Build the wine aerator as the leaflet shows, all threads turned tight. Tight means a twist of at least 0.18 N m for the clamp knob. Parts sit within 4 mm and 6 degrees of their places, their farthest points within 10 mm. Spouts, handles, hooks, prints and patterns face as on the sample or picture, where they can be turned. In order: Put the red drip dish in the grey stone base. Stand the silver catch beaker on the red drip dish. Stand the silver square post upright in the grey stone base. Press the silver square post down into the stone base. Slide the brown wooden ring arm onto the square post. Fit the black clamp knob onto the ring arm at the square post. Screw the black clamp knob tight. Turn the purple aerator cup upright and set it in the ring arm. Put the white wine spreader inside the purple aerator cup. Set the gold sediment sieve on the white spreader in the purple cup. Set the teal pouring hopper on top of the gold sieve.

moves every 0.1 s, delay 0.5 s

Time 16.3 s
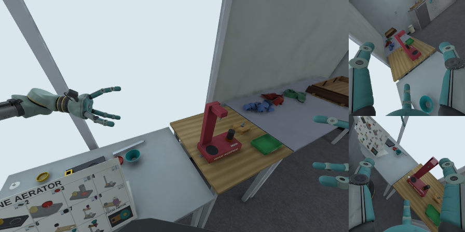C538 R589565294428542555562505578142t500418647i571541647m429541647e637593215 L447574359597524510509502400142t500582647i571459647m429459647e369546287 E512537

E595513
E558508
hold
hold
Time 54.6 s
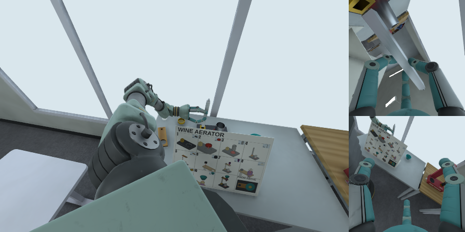C545 R608562200498542591600505499142t500418647i571541647m429541647e577590113 L544636393599500489511499599030t500511647i523483647m477483646e462579364 E563544

L499504497499494500500
L499505498
L499505499
L500505499
L500505499
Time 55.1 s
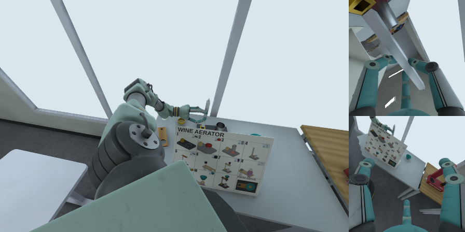C545 R608563200498542591600505500142t500418647i571541647m429541647e577590113 L543637393600500492508500600030t500511647i523483647m477483646e462579364 E563544

L499505499
L499507499
L499508498
L499510498
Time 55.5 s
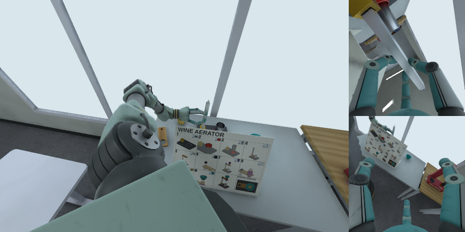C545 R608563200498542591600505500142t500418647i571541647m429541647e577590113 L544639393600500496504500600030t500511647i523483647m477483646e462581363 E563544

L499511498
L498512498
L498513497e509508499
L498514497
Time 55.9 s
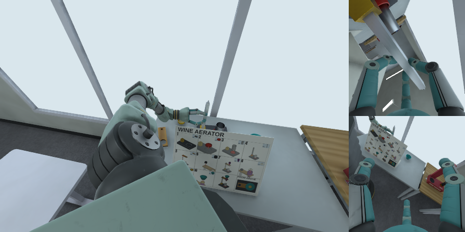C545 R608563200498542591600505500142t500418647i571541647m429541647e577590113 L544640394600499496504500600030t500511647i522483646m476483646e463583364 E563544

L499514497
L499514498
L498514497
L498514497
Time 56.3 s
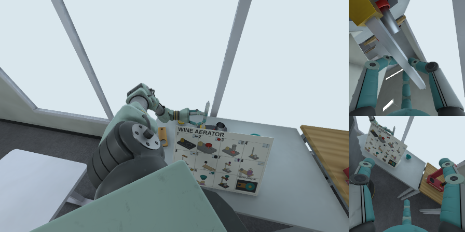C545 R608563200498542591600505500142t500418647i571541647m429541647e577590114 L544642394600499496504500600030t500511648i521483646m475483647e465585363 E563544

L498515497
L498515497
L498515497
L498515497
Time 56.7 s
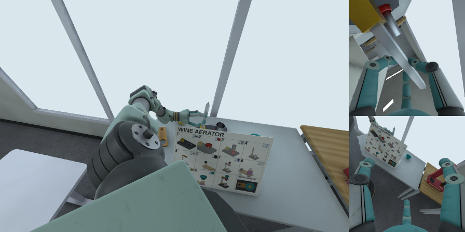C545 R608563200498542591600505500142t500418647i571541647m429541647e577590114 L544644394600498496504500600030t500511648i521482646m475484647e467587363 E563544

L498514498
hold
hold
hold
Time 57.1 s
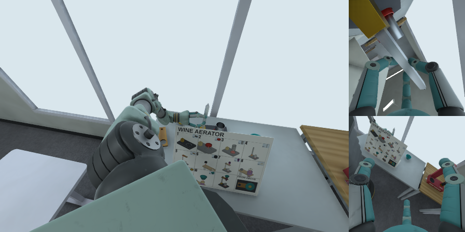C545 R608563200498542591600505500142t500418647i571541647m429541647e577590114 L544647394600498496504500600030t500511648i520483646m474483647e468589362 E563544

hold
L498507498t500482491i502502501m503503500
L499507498t500494497i501501500m501501500
Lt500501500i501500500m499500500
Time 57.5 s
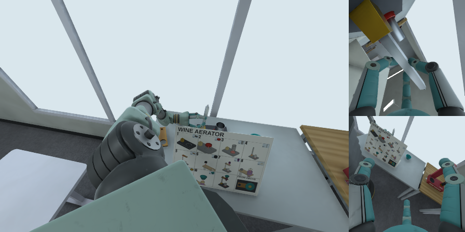C545 R608563200498542591600505500142t500418647i571541647m429541647e577590114 L544649394600498496504500600030t500511648i519483645m474483647e469591362 E563544

L498505497t500503500i503501500m499501499
L497502498t500504500i504500500m498501499
L495498499t500504500i505499500m497500500
L492488500t500520499i513497501m489496500
L487475500t500527499i519494501m483492500
L481460501501500503500t500528499i522492501m480490500
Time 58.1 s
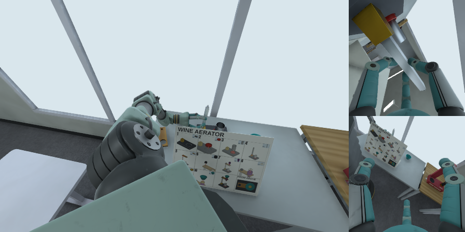C545 R608563200498542591600505499142t500418647i571541647m429541647e577590113 L544650393600500496504500600033t500512648i519481646m472481647e469592360 E563544

L475450501501500507500i514494500m488494499
L473445503503500512500i506498499m496498499
L475446504503501517500i499502500m503501500
L481449506504502520500i497503500m505503500
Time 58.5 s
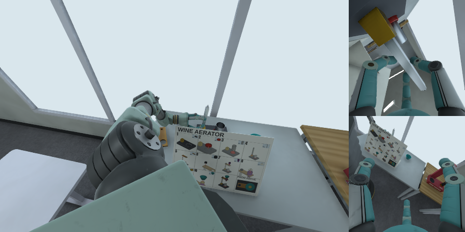C545 R608563200498542591600505499142t500418647i571541647m429541647e577590113 L542649393600500496504500600051t500526648i528479646m466479647e466588362 E563544

L486454508504502522500m506503500
L491457513505502522500m505503500
L494459517505501521500m503502500
L499463521504501521500
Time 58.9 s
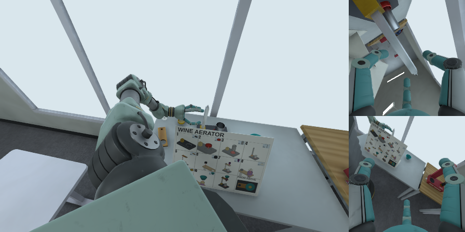C545 R608563200498542591600505500142t500418647i571541647m429541647e577590113 L533630394599513496504498600087t500548647i544474647m452472647e449566363 E563544

L504467522504501520500
L510470523503502520500
L514472522503502520500
L516471518503502520500
